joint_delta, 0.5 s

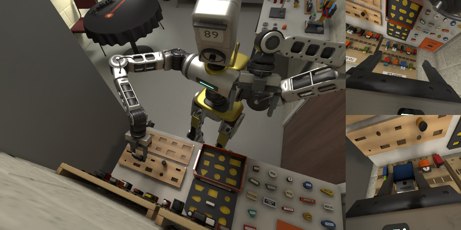R joints 108 34 -109 103 -102 60 -124, 529 -90 211, 47 16 -87, -32 95 0, 52. L joints 27 134 49 131 -37 97 -100, 198 227 467, 49 22 -85, -40 92 0, 110. Torso joints 466. Base. Camera 565 285 969, -33 -43 -84, -64 76 -13

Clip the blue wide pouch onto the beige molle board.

R511316553225614545381494 L500499500501500499501500 B500500500
